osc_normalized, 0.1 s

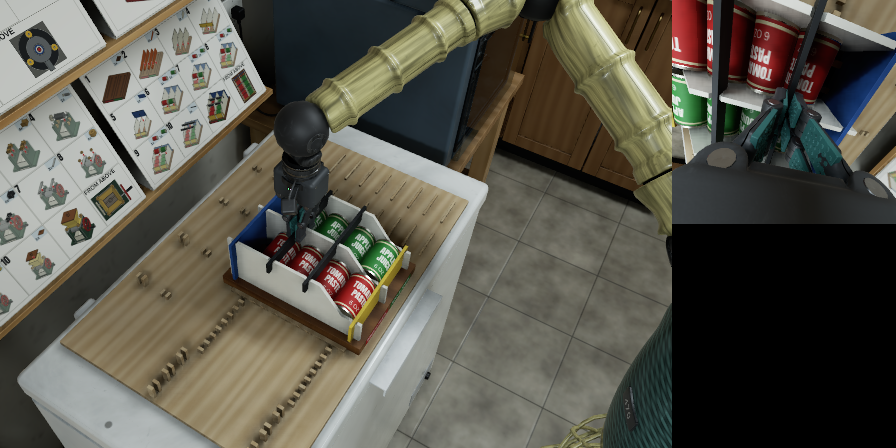R 739 -285 987, 1 -1 -100, 92 -39 1, 5. Camera 600 485 1884, 6 -66 -75, -99 -14 4

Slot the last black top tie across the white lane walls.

[0.001, 0.005, 0.005, -0.003, 0.002, -0.001, 0.66]
